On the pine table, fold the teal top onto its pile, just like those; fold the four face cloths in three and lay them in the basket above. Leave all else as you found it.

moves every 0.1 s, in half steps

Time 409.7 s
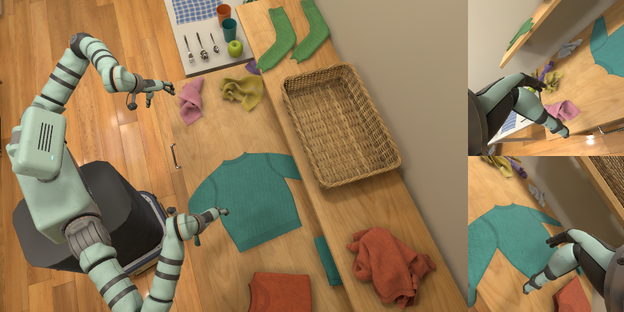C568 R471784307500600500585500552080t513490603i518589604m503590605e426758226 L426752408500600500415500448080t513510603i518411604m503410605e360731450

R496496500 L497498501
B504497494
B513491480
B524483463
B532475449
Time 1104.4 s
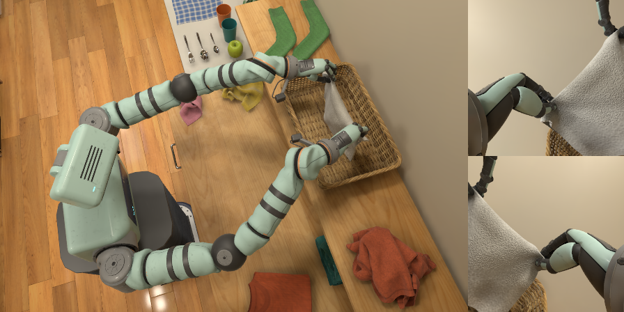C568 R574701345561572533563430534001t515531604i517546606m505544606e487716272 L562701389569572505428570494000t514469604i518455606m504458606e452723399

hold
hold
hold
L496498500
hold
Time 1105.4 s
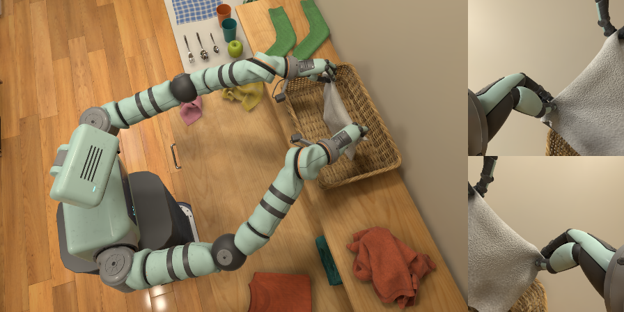C568 R574701345561572533563430534001t515531604i517546606m505544606e487716272 L562701389569572505428570494000t514469604i518455606m504458606e452723399

R485508495495500506500 L485508495501500507500
R483512494497500507500 L482512496500500509500
R480514495496500509500 L480512495498500510500
R480514495494500508500 L480514495498500510500
R478514494494500508500 L478516494499500511500e495504511
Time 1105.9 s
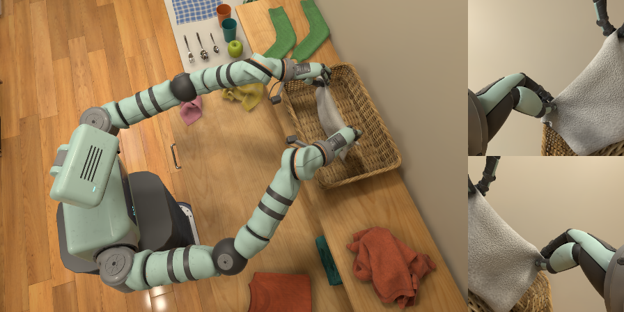C568 R571705344556577530568436537001t515531604i517546606m505543606e488717269 L558705388564577505423564494000t514469604i518455606m504458606e452726401

R477516494495500511500 L477516494499500513500
R477516494494500513500 L477514494499502513500
R477514494495500511500 L475514493499502513500
R475514493495500511500 L475516493499500513500
R475514493493500510500 L475516493499500513500
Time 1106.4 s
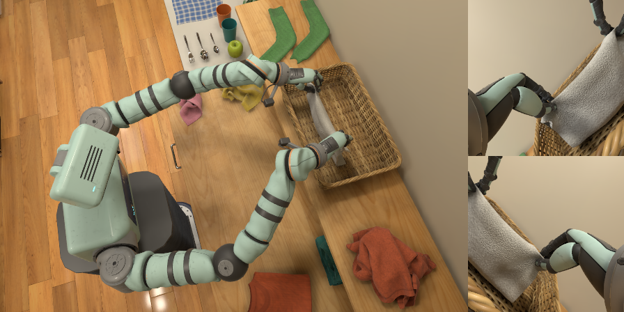C568 R565710342548584526574446540001t515531604i517546606m505543606e488717266 L552711386554584504416554494000t514469604i518455606m504458606e451728405

R475514493493500510500 L476514491499500513500
R475512493495500511500 L476512491499500511500
R475512493495500511500 L477512494499500511500
R477510494494500508500 L477510494499500511500
R478508494497500507500 L478508494500500509500
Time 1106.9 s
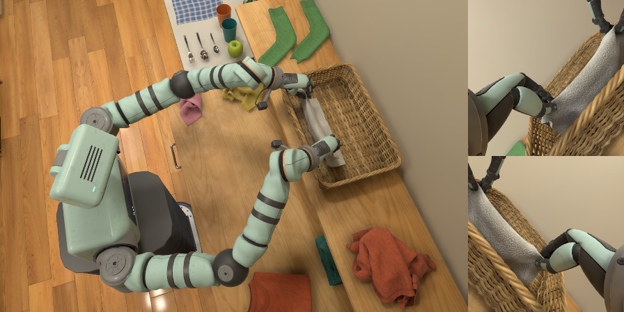C568 R559715340540589521578455542001t515531604i517545606m505543606e488717263 L546715384545589503411545493000t514469604i518456606m504458606e450730406

R480508495497500507500 L480508495498500508500
R483506494497500507500 L482506496498500508500
R488502497 L488500497
R494498499499500502500
hold
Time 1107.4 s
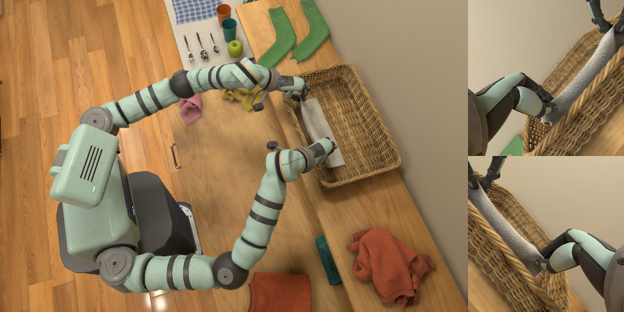C568 R555717339536591519580459543001t515531604i517545606m505543606e488717261 L543717383541591503409541493000t514469604i518456606m504458606e450730407

L496498500
hold
hold
hold
R502502501498500504500 L502500501501500503500
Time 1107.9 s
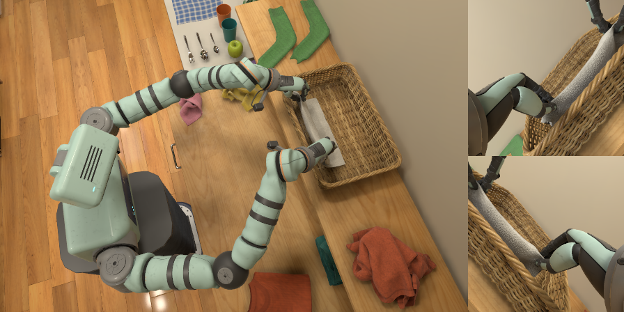C568 R556717340536591519581460543001t515531604i517545606m505543606e488717262 L543717384540591503409541493000t514469604i518456606m504458606e450730407

R508506502497500505500 L510506502499500506500
R514508504496500505500 L514508504498500508500
R515508505495500506500 L514510504499500506500
R515510507497500505500 L515510505500500504500
R515510507498500504500 L515510507500500504500
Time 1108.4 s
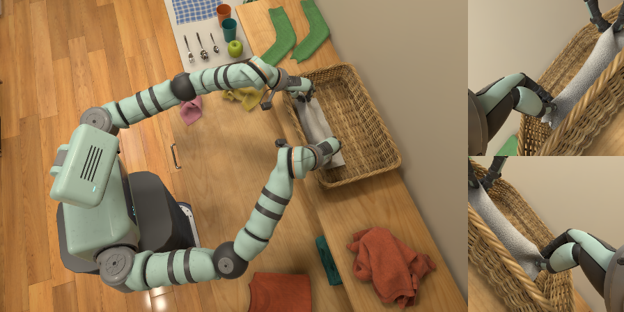C568 R560720341530594516583466545001t515531604i517545606m505543606e488717267 L547720385535594502406535493000t514470604i518456606m504458606e451728403

R515510505 L515510505
R517510506499500502500 L518512504499500502500
R518512504 L517512506
R515514505 L515512505
R515514505 L515514507
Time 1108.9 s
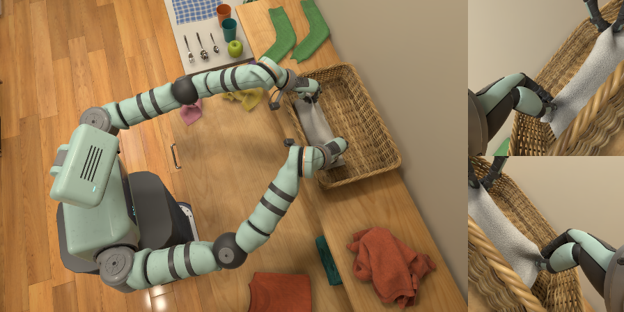C568 R566725342529595515583467545001t515531604i517545606m505543606e488718273 L553725386533594502406533493000t514470604i518456606m504458606e453726398

R514514504 L513514506
R510514502 L510514502
R510514502 L508512502502500501500
R507512503 L507510503
R505508503 L505510503
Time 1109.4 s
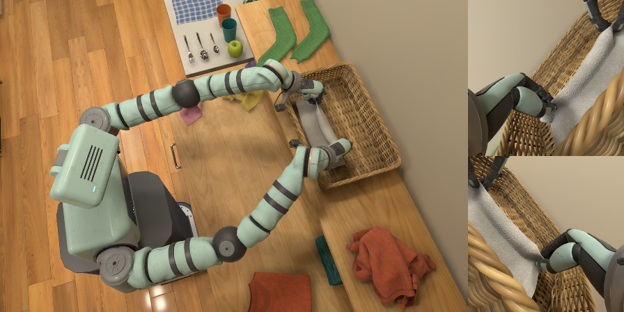C568 R570729344529594515583467545001t515531604i517545606m505543606e488720277 L557729388532595502406533493000t514470604i518456606m504458606e454725395

R500504500
L496500500
hold
hold
R500498500 L497498501
R504502502 L504502502
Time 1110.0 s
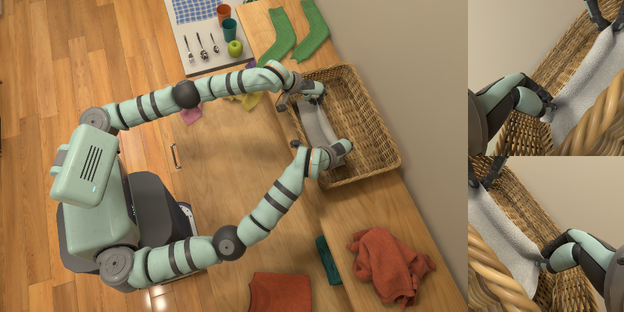C568 R571730344529594515583467545001t515531604i517545606m505543606e487720279 L558730388533595503406533493000t514470604i518456606m504458606e454725394

R505502503 L505502503
R504502500 L502500501
R500500500 L498500499
R496498498
hold
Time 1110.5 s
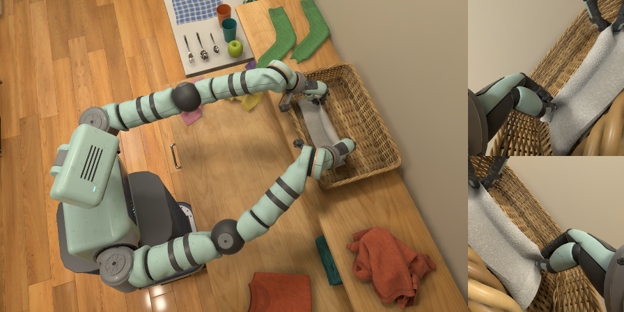C568 R573731345529594515583467545001t515531604i517545606m505543606e487720282 L560731388532595502406533493000t515470604i518456606m504458606e454722390

hold
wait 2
L491498500
L489498499
hold
hold
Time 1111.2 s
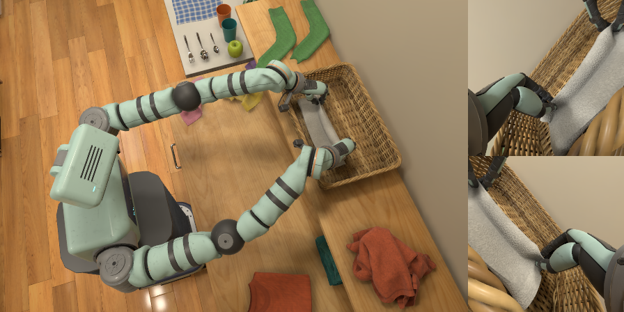C568 R573731345529594515583467545001t515531604i517545606m505543606e487720282 L560731388533595503406533493000t515470604i518456606m504458606e454723391

hold
Rt501521491i499485493m499493496 Lt501479491i498516493m500508496
Rt499507497i500498498m499504499 Lt499493497i500502498m500496499
Rt498490500i500513500m499516500 Lt498509500i499485501m500487499
Rt498484500i500518500m500519500 Lt498515500i499481500m501483499
Rt498482500i500517499m500516500 Lt498518500i499482498m501483499
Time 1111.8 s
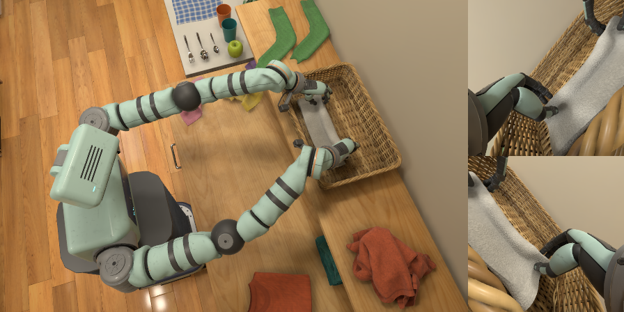C568 R573731345529594515583467545025t513521604i517559606m503559605e487720282 L560731388533595503406533493023t513479604i518442606m503444605e454723391

Rt500490500i500509499m500508500 Lt499510500i499491498m501489500
Rt500497500i500502500 Li500497499m500495500
hold
Lt500499500
hold
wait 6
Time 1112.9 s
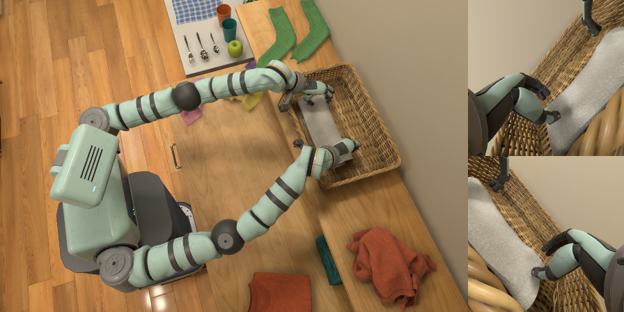C568 R573731345529594515583467545036t513515604i517564605m503564605e487720282 L560731388533595503406533493036t513485604i518436605m503437605e454723391

R492484498502500496500 L492486498500500496500
R492472498503500493500 L489472499500500491500
R491464496504500491500 L489466499501500489500
R489462495504500491500 L487462499501500489500
R488458497506500492500 L488458497500500491500
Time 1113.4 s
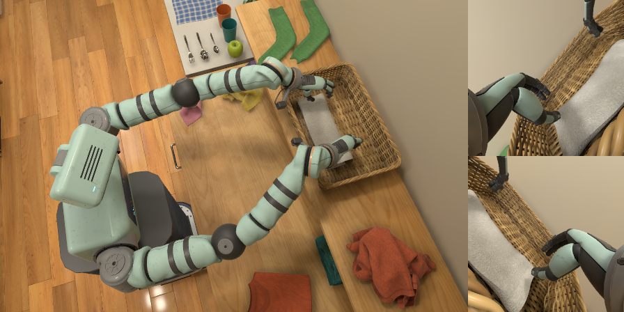C568 R572723344535592518581460544036t513515604i517564605m503564605e487719279 L559723388540592503409540493036t513485604i518436605m503437605e454724395

R488456497506500492500 L486458496500500491500
R485454495503500493500 L485454495502500492500
R483454494503500495500e495478496 L484454497502500492500
R483454494503500495500 L482454496501500494500
R480454495503500495500 L478454494500500496500
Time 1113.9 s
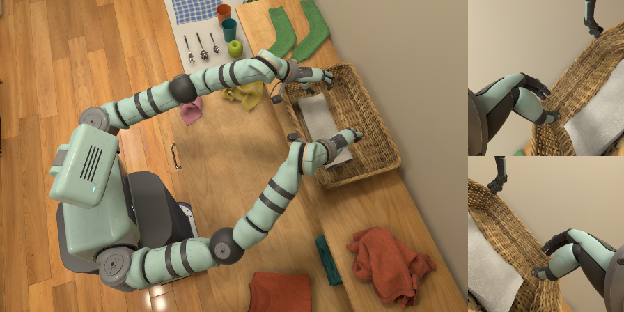C568 R569711344541589521578454542036t513515604i517564605m503564605e486714276 L556711387546589503411546493036t513485604i518436605m503437605e452721397

R479456493 L478456494
R478458494 L478458494
R478462494 L478462494
R478466494499500502500 L478464494499500502500
R478468494498500504500 L478468494500500504500
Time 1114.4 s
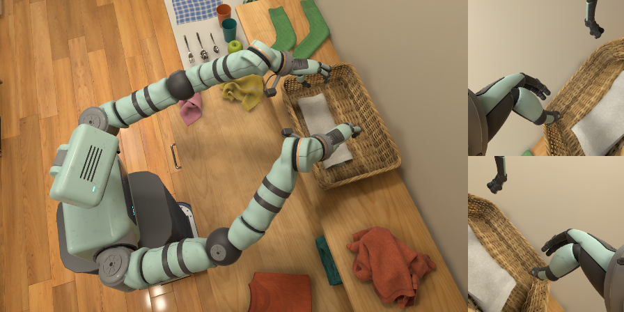C568 R565701342541589522578454542036t513515604i517564605m503564605e485709275 L551702386546589503412546493036t513485604i518436605m503437605e451716396

R478472494497500505500 L480474495500500504500
R486482496 L486484496
hold
hold
L496498498
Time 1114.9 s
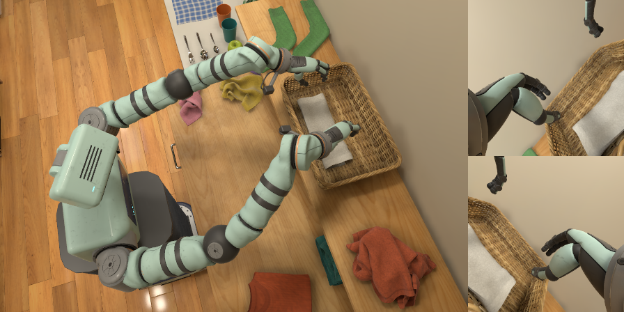C568 R562698342539590521579456542036t513515604i517564605m503564605e483706276 L549698386544590503411544493036t513485604i518436605m503437605e451713395

hold
hold
hold
L496496500
hold
hold
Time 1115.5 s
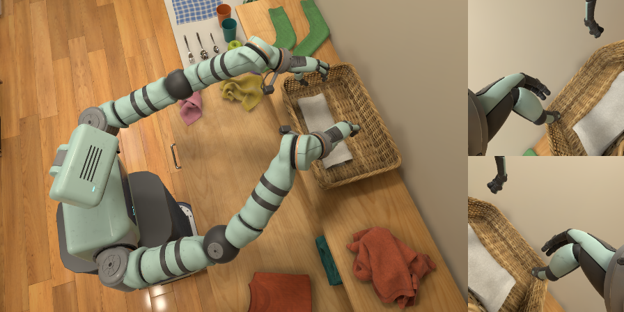C568 R562698342539590521579456542036t513515604i517564605m503564605e483706276 L549698386544590503411544493036t513485604i518436605m503437605e451713395

hold
R467498491 L469498490499500502500
R439500483 L440500481e494534548
R429504476 L428504480e490536555
R427506477e502504437 L426508479
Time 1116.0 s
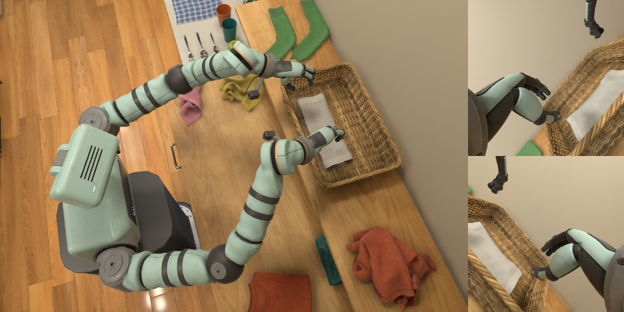C568 R551699338539590521579455542036t513515604i517564605m503564605e485708265 L538699382544590503411544493036t513485604i518436605m503437605e449719404

R427512477499498502500 L428512480
R430516479498498504500 L431516482
R438520482 L438522482500500504500
R444526483498500504500 L444526483499500506500
R451540486497500507500 L449540486499500506500
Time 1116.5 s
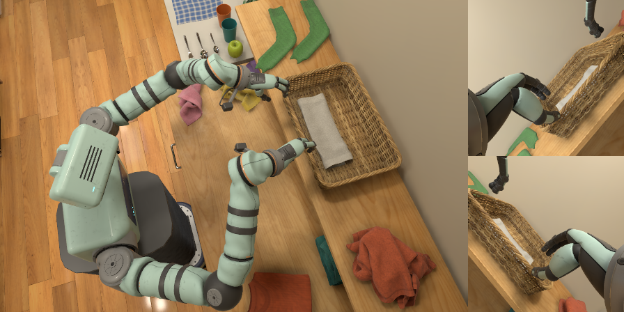C568 R534706333538590520579457543036t513515604i517564605m503564605e484709250 L521706377543590503410543493036t513485604i518436605m503437605e446726413

R456554486496500509500 L455556488498500508500
R461570489496500509500 L461572489499500513500
R467586491495500511500 L467586489498500514500
R473590492494500513500 L473592492499500513500
R477590494492500512500 L477590494499500513500
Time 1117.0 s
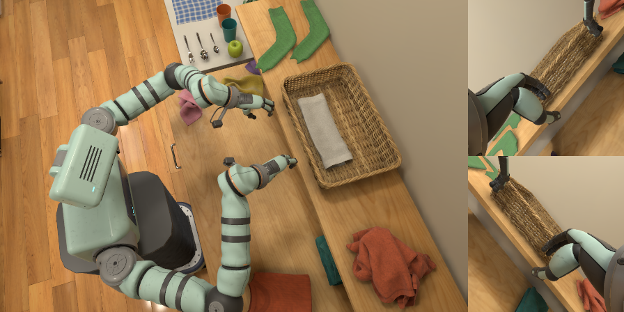C568 R525728331529594516583467545036t513515604i517564605m503564605e485716242 L512728375534594502406534493036t513485604i518436605m503437605e442738421

R480586495492500512500 L478586494500500513500e489552510
R483580494495500511500 L482580496499500513500
R485576495496500509500 L485578495499500513500
R486576496496500509500 L487578494499500511500
R488572497496500509500 L488572497499500511500
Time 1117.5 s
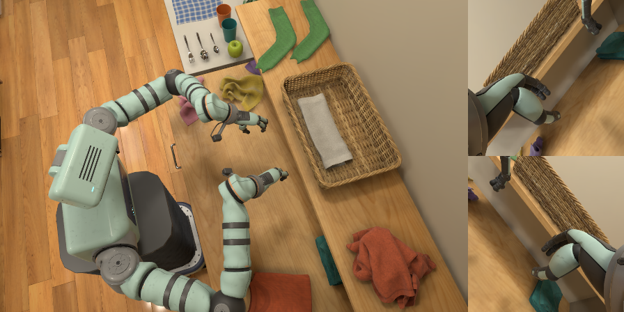C568 R521751329521597511586477546036t513515604i517564605m503564605e486725240 L508751373523597502403523492036t513485604i518436605m503437605e438750423

R490570498494500508500 L490570498499500511500
R492566498494500508500 L491566496498502508500
R494562499497500507500 L493562497498500508500
R494558499497500507500 L496556500498500508500e492538494
R496550500497500507500 L497548501499500506500
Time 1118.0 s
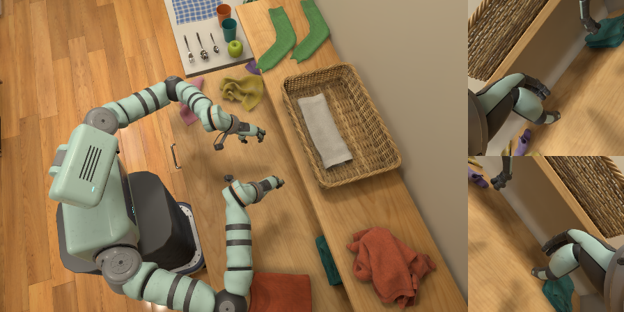C568 R520769329513599507587485547036t513515604i517564605m503564605e487733240 L507769373515599501401515493036t513485604i518436605m503437605e435761424

R498528499 L498528499
hold
hold
R496496500 L496496500
hold
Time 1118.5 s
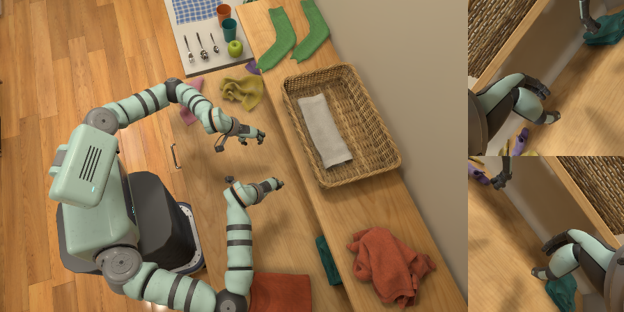C568 R520772329512599506587486547036t513515604i517564605m503564605e487735240 L507772373514599501401514492036t513485604i518436605m503437605e434763424

B499505500
B496513500
L496496505500500500500 B493523500
B490532500
B487540500
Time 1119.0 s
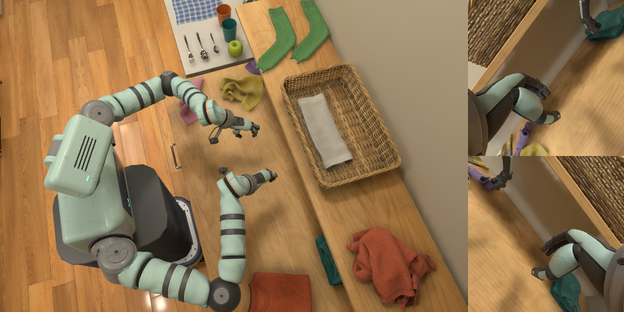C568 R513772338512599507587486547036t513515604i517564605m503564605e482735249 L500772383514599501401514492036t513485604i518436605m503437605e429763432

B485547500
B484554500
B482558500
B481561500
B481563500
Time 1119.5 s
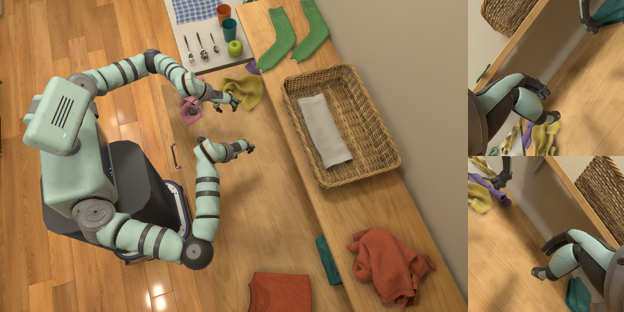C568 R495772366512599506587486547036t513515604i517564605m503564605e464735274 L482772410514599501401514493036t513485604i518436605m503437605e412763458

B480564500
B480563500
B481561500
B482557500
B484552500
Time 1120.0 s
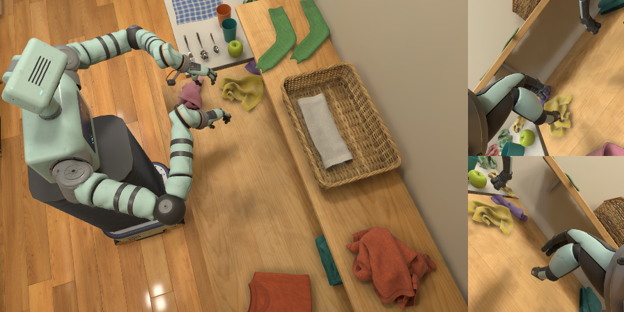C568 R475772395512599506587486547036t513515604i517564605m503564605e445735304 L462772439514599500401514493036t513485604i518436605m503437605e392763487

B486546500
B488538500
B491530500
B494521500
B497511500
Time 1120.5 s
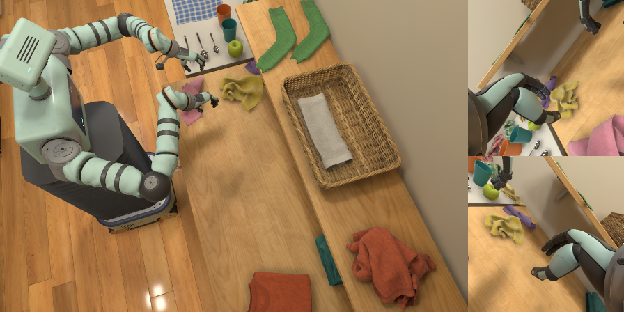C568 R465772411512599506587486547036t513515604i517564605m503564605e433735320 L452772455514599500401514493036t513485604i518436605m503437605e381763504

hold
hold
hold
hold
hold
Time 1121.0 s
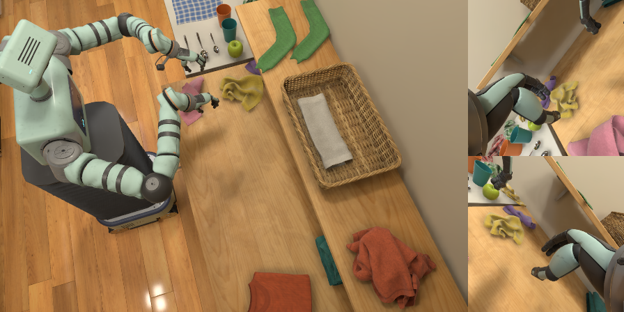C568 R465772410512599507587486547036t513515604i517564605m503564605e433735321 L453772454514599501401514493036t513485604i518436605m503437605e380763505

hold
hold
hold
hold
hold
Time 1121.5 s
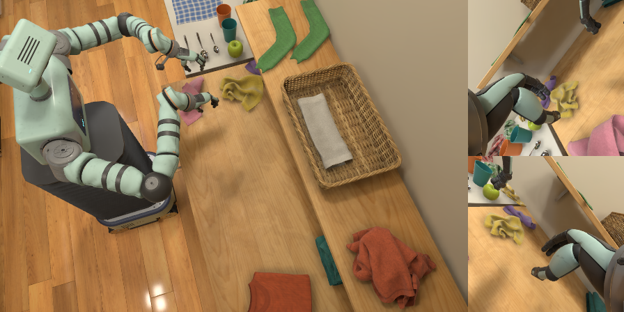C568 R465772410512599506587486547036t513515604i517564605m503564605e433735321 L452772454514599501401514493036t513485604i518436605m503437605e380763505

B499503498
B494513490
B488527479
B484539469
B481547463
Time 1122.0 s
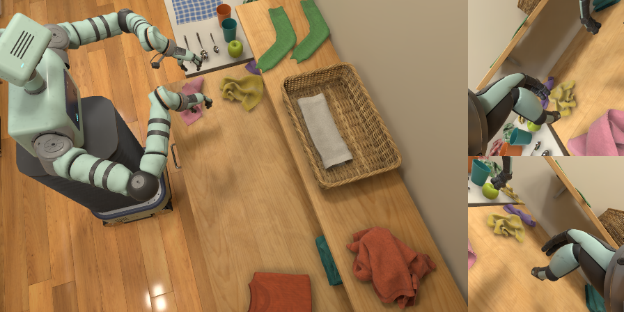C568 R457772410513599506590486540036t513515604i517564605m503564605e421735324 L448772455514599500401514500036t513485604i518436605m503437605e379763511

B479550461
B480548463
B483540469
B488527479
B495513490
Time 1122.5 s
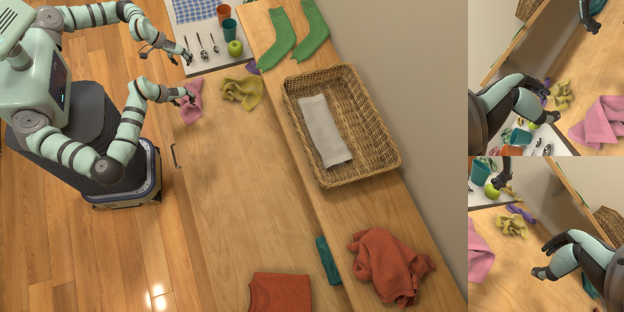C568 R443771416514599503594486530036t513515604i517564605m503564605e397735333 L439772461514599497402514511036t513485604i518436605m503437605e378763522

hold
hold
hold
hold
hold
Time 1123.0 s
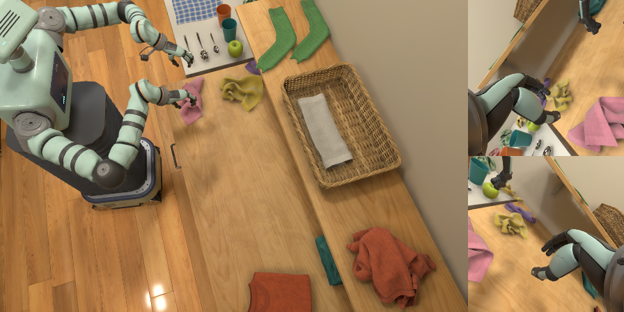C568 R445772414513599504594486530036t513515604i517564605m503564605e396735333 L440772459514599498402514511036t513485604i518436605m503437605e378763523

hold
hold
hold
hold
R495508506500508500500t500502500i500499500m500498500 L490502507499500497500t500499500m500501500
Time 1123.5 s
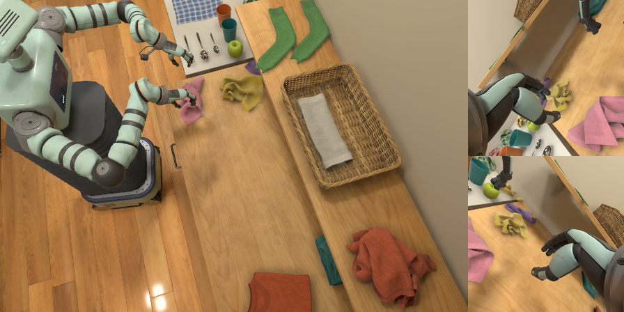C568 R444772414513599504595486529036t513515604i517563605m503564605e396735333 L440772460514599498402514511036t513485604i518436605m503437605e378763523

R490520513499516502500t500504500i500497500 L479510517501500494500t500495500i500504500m500504500
R490528517498518504500t500501500i500499500m500499500 L475514521499500493500
R490532517498520504500 L475516521499500493500i500504500m500503500
R490536517499524502500 L476520520500500491500t500498500i500501500m500501500
R491538516499526502500 L474522519501500489500t501490498i499506499m500503499
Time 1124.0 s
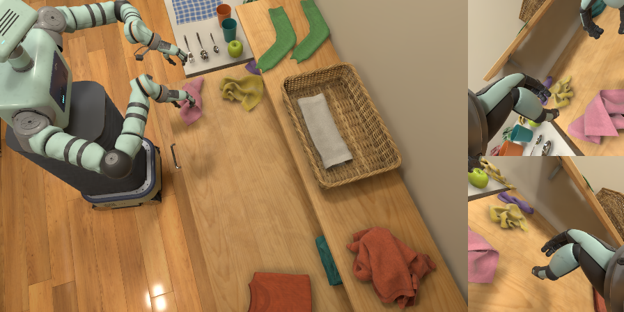C568 R442782419511599501599489510033t513517604i517562605m503562605e400738341 L434777466522597498403522511026t513480604i518441605m503441605e371768530

R490542517501526503500 L470524517499500488500t500499500i499500500m500500501
R488544517500526504500 L469524514499498488500t501492498i500505499m500503499
R488546517500528504500 L468528512499498488500t499505501i500498501m500500501
R488550517500528504500 L469532510500500487500
R489550515501528503500 L469532505498500486500
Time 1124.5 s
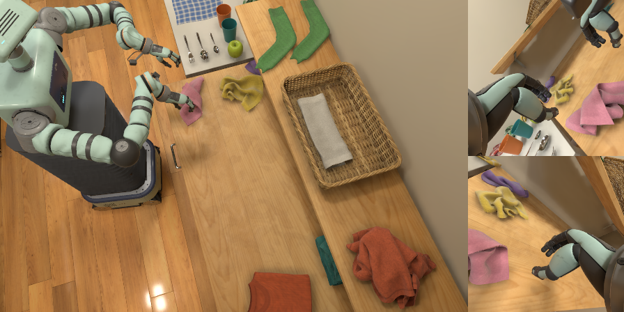C568 R439796424507600499598493484033t513517604i517562605m503562605e403743353 L426786469534594497407534510024t513479604i517442605m503442605e360777536

R489550515501528503500 L469534501499498484500
R490552513501528503500 L467536500499498484500
R491552511501528503500 L468534498499498484500
R491548511501528503500 L468536498499498484500
R491546509501526503500 L469536497499498484500
